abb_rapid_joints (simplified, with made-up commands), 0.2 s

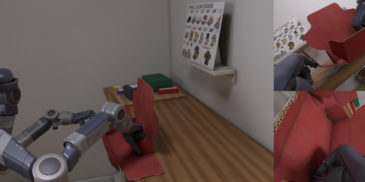R joints 30 73 -69 77 71 -66 -41, 610 -82 879, 35 -15 -92, 27 96 -5, 0, tips 11 35 125, 18 46 124, 6 45 62, -10 43 55, -22 42 51. L joints 69 -17 -42 125 54 -54 -59, 474 190 884, 71 -21 -67, -64 18 -74, 70, tips 15 12 123, 14 -104 124, 6 -43 75, -10 -40 66, -21 -39 59. Torso joints 472. Base. Camera 445 -1094 1421, 17 95 -28, 98 -19 -6
T_ROB_R: MoveAbsJ [29.7,72.5,-69.3,77.3,70.8,-65.7,-41.4], v10, fine, tool0;
T_ROB_R: g_MoveTo 0.0;
T_ROB_R: Set_thumb [11.0,34.6,124.6];
T_ROB_R: Set_index [17.6,45.5,123.6];
T_ROB_R: Set_middle [6.3,45.1,62.1];
T_ROB_R: Set_ring [-10.1,42.8,55.4];
T_ROB_R: Set_little [-22.0,41.6,50.8];
T_ROB_L: MoveAbsJ [68.5,-16.8,-42.1,124.6,54.4,-54.2,-58.6], v10, fine, tool0;
T_ROB_L: g_MoveTo 70.3;
T_ROB_L: Set_thumb [14.9,11.9,122.8];
T_ROB_L: Set_index [14.5,-103.5,123.9];
T_ROB_L: Set_middle [6.1,-43.4,74.6];
T_ROB_L: Set_ring [-10.1,-39.9,66.1];
T_ROB_L: Set_little [-21.3,-39.2,59.4];
Set_torso [471.8];
Set_base [0.0,0.0,0.0];

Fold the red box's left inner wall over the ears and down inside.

T_ROB_R: MoveAbsJ [29.4,71.6,-69.9,76.0,71.2,-65.3,-42.7], v40, fine, tool0;
T_ROB_R: g_MoveTo 0.5;
T_ROB_R: Set_thumb [18.6,69.3,109.2];
T_ROB_R: Set_index [23.0,19.1,106.9];
T_ROB_R: Set_middle [6.3,45.0,62.3];
T_ROB_R: Set_ring [-10.6,42.2,56.1];
T_ROB_R: Set_little [-21.3,40.8,51.5];
T_ROB_L: MoveAbsJ [68.3,-16.5,-42.8,124.8,53.3,-53.7,-57.7], v20, fine, tool0;
T_ROB_L: g_MoveTo 72.0;
T_ROB_L: Set_thumb [15.4,12.8,122.9];
T_ROB_L: Set_index [16.0,-107.5,121.9];
T_ROB_L: Set_middle [6.2,-43.9,75.0];
T_ROB_L: Set_ring [-10.4,-40.0,65.8];
T_ROB_L: Set_little [-21.5,-39.1,60.2];
Set_torso [471.0];
Set_base [-0.1,0.0,0.0];
